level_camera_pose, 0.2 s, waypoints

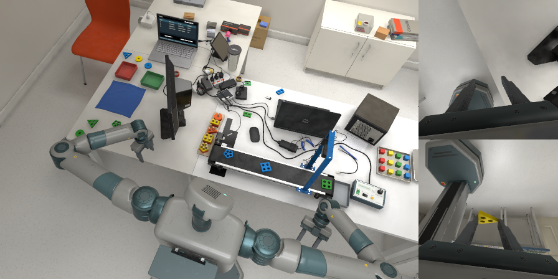R 471 1504 296, -37 71 -60, 85 0 -53, 57. L -299 1507 801, 0 100 0, 54 0 84, 77. Base. Camera 1627, 2 86 51, 100 -3 0
R618876324463571440585500447057 L425877450500600500554500584077 B500500500

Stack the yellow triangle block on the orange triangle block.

R618876324463571440585500447047 L425877451501600500554500584077 B508562492
